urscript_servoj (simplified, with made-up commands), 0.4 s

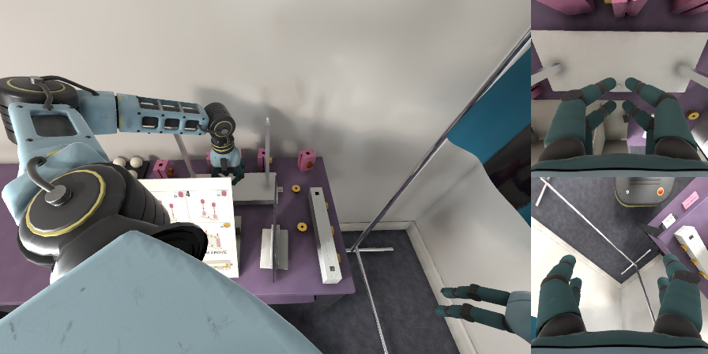R joints 60 55 -59 129 -100 105 158, 368 -182 986, 0 0 -100, 0 100 0, 112, tips 19 -66 131, 19 66 131, -19 66 131, -19 -66 131. L joints 96 93 -123 111 -100 66 -24, 348 441 846, 0 0 -100, 71 -70 0, 11, tips 19 15 131, 19 -12 130, -19 -12 130, -19 12 130. Torso joints 723. Base. Head 44 52. Camera 107 53 1416, 44 43 -79, 69 -72 0
right: servoj([1.0478, 0.9623, -1.0339, 2.2532, -1.7412, 1.8249, 2.7607])
right: rq_move(0)
right: set_thumb([0.019, -0.066, 0.131])
right: set_index([0.019, 0.066, 0.131])
right: set_middle([-0.019, 0.066, 0.131])
right: set_ring([-0.019, -0.066, 0.131])
left: servoj([1.6819, 1.6309, -2.1386, 1.9454, -1.7530, 1.1517, -0.4205])
left: rq_move(230)
left: set_thumb([0.019, 0.015, 0.131])
left: set_index([0.019, -0.012, 0.130])
left: set_middle([-0.019, -0.012, 0.130])
left: set_ring([-0.019, 0.012, 0.130])
set_torso([0.723])
set_base([0.000, 0.000, 0.0000])
set_head([0.7645, 0.9059])

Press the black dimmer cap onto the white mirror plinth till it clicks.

left: servoj([1.6412, 1.6004, -2.1652, 1.9238, -1.5804, 1.1302, -0.4380])
left: rq_move(167)
left: set_thumb([0.019, 0.028, 0.131])
left: set_index([0.019, -0.028, 0.131])
left: set_middle([-0.019, -0.028, 0.131])
left: set_ring([-0.019, 0.028, 0.131])
set_head([0.7618, 0.9056])
